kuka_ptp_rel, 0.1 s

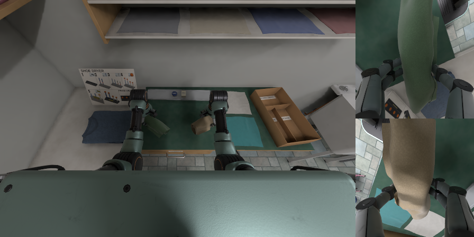R joints 15 -6 89 -6 -103 -32, 498 -197 173, 0 0 -100, 85 53 1, 57, tips 0 -43 145, 12 30 147, -12 32 147. L joints 16 -7 86 -7 -102 -31, 506 189 172, 0 0 -100, -85 53 -1, 57, tips 0 43 145, 12 -33 147, -12 -31 147. Torso joints 936. Base. Head 0 60. Camera 121 0 860, 49 0 -87, 0 -100 0

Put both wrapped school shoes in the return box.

R: PTP_REL {A1 -0.84, A2 0.40, A3 1.22, A4 0.59, A5 -0.39, A6 -3.20}
R: GRIP(41.9)
L: PTP_REL {A1 -0.50, A2 0.05, A3 0.91, A4 0.04, A5 -0.80, A6 -2.50}
L: GRIP(42.8)
